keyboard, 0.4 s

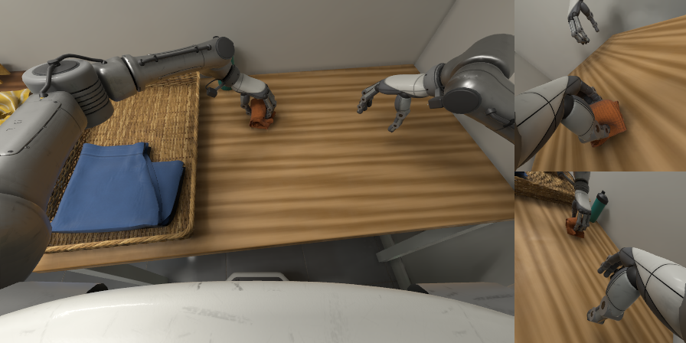R 325 438 442, 0 100 0, -58 0 81, 77, tips 11 4 134, 25 97 136, 6 98 135, -11 98 131. L 8 546 568, 18 98 -1, -98 18 7, 32, tips 15 -27 134, 25 -75 135, 7 -75 135, -11 -75 131. Base. Head 0 58. Camera 1361, 0 85 53, 100 0 0

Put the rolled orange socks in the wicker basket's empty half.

R> x1 L> r1 w1 l1 x15 index -1 2 -1 middle 0 2 0 ring 0 4 0
